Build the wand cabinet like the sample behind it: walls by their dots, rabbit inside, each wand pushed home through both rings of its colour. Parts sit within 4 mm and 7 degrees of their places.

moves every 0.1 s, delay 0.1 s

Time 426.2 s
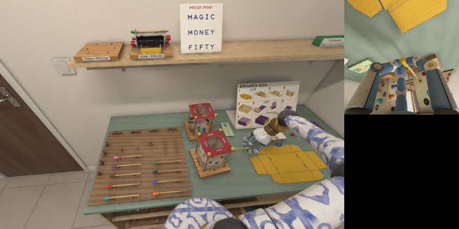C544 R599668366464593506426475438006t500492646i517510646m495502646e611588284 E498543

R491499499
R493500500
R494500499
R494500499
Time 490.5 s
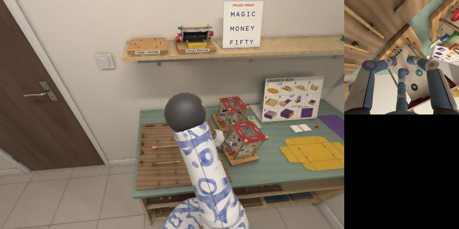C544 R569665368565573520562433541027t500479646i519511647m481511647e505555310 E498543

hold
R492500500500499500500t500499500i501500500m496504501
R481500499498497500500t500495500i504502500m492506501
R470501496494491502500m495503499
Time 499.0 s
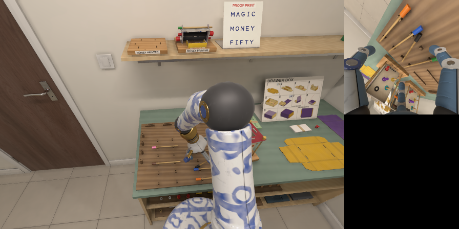C544 R542664348539592498461518590122t500432647i560535647m440535647e530542300 E498543

R540517503500494528500t500504500i490494500m510494500
R530516503502495523500t500505500i490494500m509494500
R519515502502497515500t500507500i490494500m510494500
R507510501501498508500t500508500i490494500m510494500
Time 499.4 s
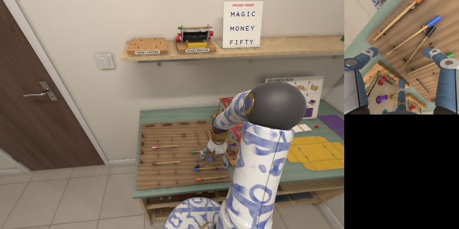C544 R555671350505600501451502587100t500438647i548528647m451528647e550544301 E498543

R501505500t500508500i490494497m510494499
Rt500508500i490494493m510494494
Rt500508500i490494489m510494490
Rt500508500i489494489m511494488
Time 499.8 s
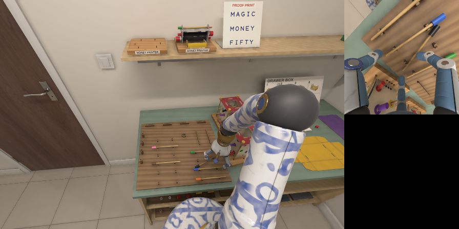C543 R556673350500600501450499586073t500448647i535520642m464520643e553545301 E498543

Rt500511495i490494493m510494491
Rt500512490i490495496m510495495
R498501502t500512488i492495499m509495498
R486505507t500512490i495497499m505497499
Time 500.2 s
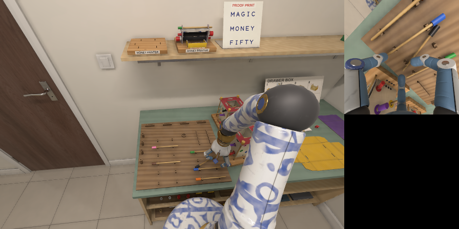C544 R556673350500600501450499586045t500463640i523513633m477514633e552545302 E498543

R476510511t500509495i497498500m504498500
R477512511t500507498
R484512507500499500500t500505500m501499500
R492507503t500505500
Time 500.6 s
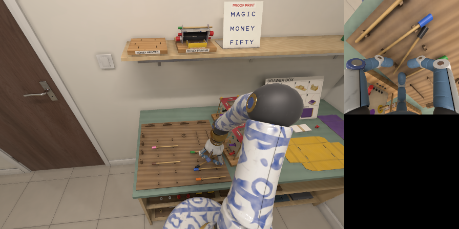C544 R548677354500600501450499586030t500474633i519511633m481511633e548548308 E498543

R498502501m501499500
Rt500504499i496498498m504498498
Rt500501500i500500499m500501500
R500502500i501500500m499501500
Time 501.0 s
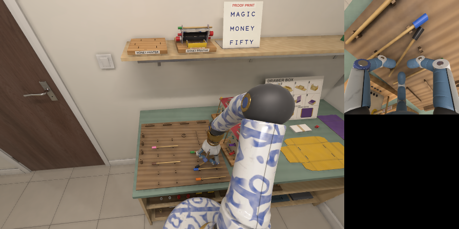C544 R547679354500600501449499586024t500479632i517510632m483510632e548548308 E498543

R500511500i502501501m498501501
R500518500
R500513500
hold
